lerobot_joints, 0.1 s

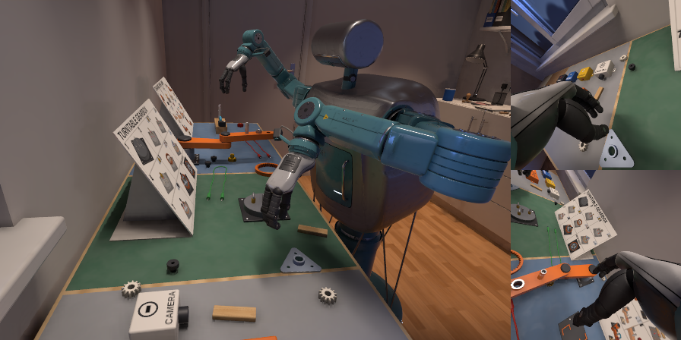R joints 113 108 -49 115 116 -95 -5, 350 -456 275, 0 0 -100, 93 37 0, 85, tips 15 -4 124, 24 93 126, 6 98 125. L joints 119 57 -92 137 65 -106 111, 487 258 113, 0 0 -100, -80 -60 0, 24, tips 15 -27 124, 24 -66 125, 7 -67 125. Torso joints 130. Base. Camera 743 729 440, -36 -85 -38, -93 37 5
{"right_j1.pos": 113.5, "right_j2.pos": 107.6, "right_j3.pos": -49.3, "right_j4.pos": 114.8, "right_j5.pos": 115.8, "right_j6.pos": -94.9, "right_j7.pos": -5.4, "right_grip.pos": 88, "right_thumb_x.pos": 15.3, "right_thumb_y.pos": -4.2, "right_thumb_z.pos": 124.4, "right_index_x.pos": 23.9, "right_index_y.pos": 93.4, "right_index_z.pos": 125.7, "right_middle_x.pos": 6.2, "right_middle_y.pos": 97.7, "right_middle_z.pos": 125.3, "left_j1.pos": 119.0, "left_j2.pos": 56.6, "left_j3.pos": -92.1, "left_j4.pos": 136.5, "left_j5.pos": 65.0, "left_j6.pos": -106.0, "left_j7.pos": 111.4, "left_grip.pos": 25, "left_thumb_x.pos": 15.3, "left_thumb_y.pos": -27.3, "left_thumb_z.pos": 124.1, "left_index_x.pos": 24.0, "left_index_y.pos": -66.1, "left_index_z.pos": 124.9, "left_middle_x.pos": 6.8, "left_middle_y.pos": -66.7, "left_middle_z.pos": 125.0, "t1.pos": 129.9, "forward.pos": 0.0, "left.pos": 0.0, "turn_left.pos": 0.0}

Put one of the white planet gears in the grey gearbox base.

{"right_j1.pos": 109.1, "right_j2.pos": 105.1, "right_j3.pos": -51.8, "right_j4.pos": 115.8, "right_j5.pos": 106.9, "right_j6.pos": -88.1, "right_j7.pos": 3.3, "right_grip.pos": 67, "right_thumb_x.pos": 15.3, "right_thumb_y.pos": 8.1, "right_thumb_z.pos": 124.3, "right_index_x.pos": 23.9, "right_index_y.pos": 83.3, "right_index_z.pos": 125.2, "right_middle_x.pos": 6.2, "right_middle_y.pos": 86.1, "right_middle_z.pos": 125.3, "left_j1.pos": 119.0, "left_j2.pos": 56.6, "left_j3.pos": -92.1, "left_j4.pos": 136.5, "left_j5.pos": 65.0, "left_j6.pos": -106.0, "left_j7.pos": 111.4, "left_grip.pos": 25, "left_thumb_x.pos": 15.4, "left_thumb_y.pos": -27.4, "left_thumb_z.pos": 124.1, "left_index_x.pos": 23.9, "left_index_y.pos": -66.1, "left_index_z.pos": 124.9, "left_middle_x.pos": 6.8, "left_middle_y.pos": -66.7, "left_middle_z.pos": 124.7, "t1.pos": 129.9, "forward.pos": -0.1, "left.pos": 0.0, "turn_left.pos": 0.0}
